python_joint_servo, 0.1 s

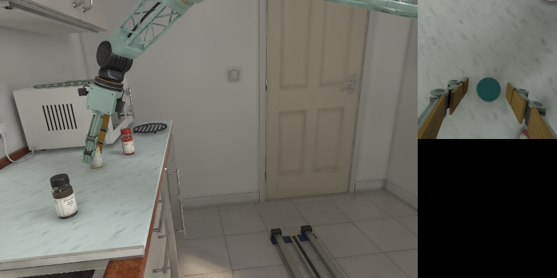R joints 35 65 53 18 45 -46, 1015 -591 55, 37 0 -93, 0 -100 0, 85. Torso joints 222. Camera 664 292 346, -6 -95 -30, -99 8 -6
arm.servo_j([0.604, 1.141, 0.928, 0.310, 0.782, -0.795])
arm.gripper.move(0.085)
torso.move(0.222)

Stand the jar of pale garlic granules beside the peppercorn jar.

arm.servo_j([0.604, 1.139, 0.936, 0.315, 0.769, -0.799])
